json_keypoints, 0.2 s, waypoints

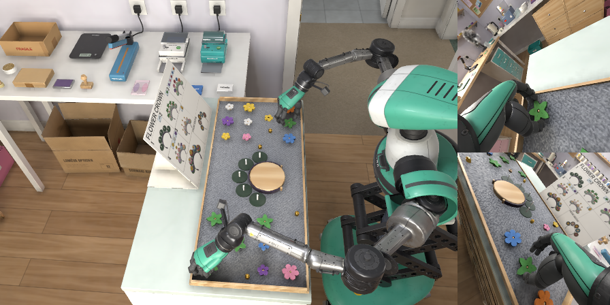R 435 -267 49, 0 1 -100, 82 57 1, 46, tips 15 16 125, 24 77 126, 6 77 125, -10 40 66, -21 39 60. L 681 364 35, 0 0 -100, -90 -44 0, 46, tips 15 -16 125, 23 -77 125, 6 -77 125, -10 -40 66, -21 -39 60. Base. Camera 515 883 1190, 10 -64 -76, -99 -9 -5
{"right": {"points": [434.2, -268.3, 169.0, 407.6, -286.0, 48.8, 461.8, -248.7, 49.3], "thumb": [14.9, 16.4, 124.7], "index": [23.5, 76.8, 125.6], "middle": [6.4, 77.5, 125.1], "ring": [-10.0, 40.2, 66.0], "little": [-20.9, 39.4, 59.6]}, "left": {"points": [681.3, 363.9, 155.4, 651.5, 349.5, 35.5, 710.5, 378.1, 35.3], "thumb": [14.8, -16.2, 124.5], "index": [23.3, -76.7, 125.1], "middle": [6.0, -77.0, 125.3], "ring": [-9.8, -40.4, 66.3], "little": [-21.2, -38.8, 59.9]}, "base": [0.0, 0.0, 0.000]}

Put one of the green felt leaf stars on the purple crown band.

{"right": {"points": [434.2, -268.4, 169.0, 407.5, -286.1, 48.8, 461.9, -248.8, 49.3], "thumb": [15.5, 16.1, 124.4], "index": [23.5, 77.0, 125.6], "middle": [6.4, 77.7, 125.1], "ring": [-10.1, 40.2, 66.1], "little": [-20.6, 39.5, 59.7]}, "left": {"points": [681.5, 363.9, 150.0, 651.6, 349.4, 30.1, 710.8, 378.2, 29.9], "thumb": [14.8, -15.9, 124.7], "index": [23.2, -76.9, 125.1], "middle": [6.0, -77.1, 125.3], "ring": [-9.8, -40.4, 66.4], "little": [-20.6, -38.8, 59.1]}}
